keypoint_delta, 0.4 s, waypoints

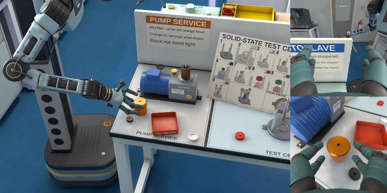R -96 1192 1285, 79 58 22, 27 -1 -96, 67, tips 19 -42 131, 19 42 131, -19 42 131, -19 -42 131. L -16 957 1745, -24 11 -96, -97 1 25, 112, tips 19 66 131, 19 -66 131, -19 -66 131, -19 66 131. Base. Camera 2050, -3 67 74, 100 5 0

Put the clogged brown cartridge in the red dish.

R521430501489503500493504536t500507500i500492500m500492500r500508500 L500500500499500500499500500 B500500500
